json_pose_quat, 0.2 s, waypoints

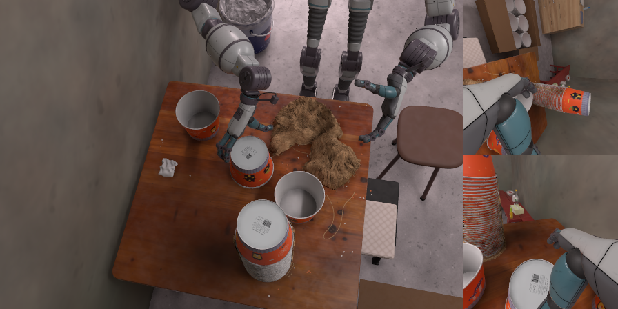R 766 -252 194, 25 27 -93, 73 -68 0, 119, tips 21 -41 133, 30 157 134, 6 157 135. L 704 94 417, 49 -86 12, -66 -28 70, 119, tips 21 31 141, 30 -147 142, 6 -148 143. Camera 1406 -39 1619, -38 -17 -91, -20 98 -10
{"right": {"position": [0.766, -0.252, 0.194], "rotation": [0.074, -0.900, -0.393, -0.173], "gripper": 0.119, "thumb": [0.021, -0.041, 0.133], "index": [0.030, 0.157, 0.134], "middle": [0.006, 0.157, 0.135]}, "left": {"position": [0.704, 0.094, 0.417], "rotation": [0.593, 0.658, -0.093, 0.455], "gripper": 0.119, "thumb": [0.021, 0.031, 0.141], "index": [0.030, -0.147, 0.142], "middle": [0.006, -0.148, 0.143]}}

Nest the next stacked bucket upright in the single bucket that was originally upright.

{"right": {"position": [0.767, -0.252, 0.177], "thumb": [0.021, -0.033, 0.141], "index": [0.030, 0.154, 0.137], "middle": [0.006, 0.155, 0.137]}, "left": {"position": [0.705, 0.094, 0.416], "thumb": [0.021, 0.032, 0.141]}}
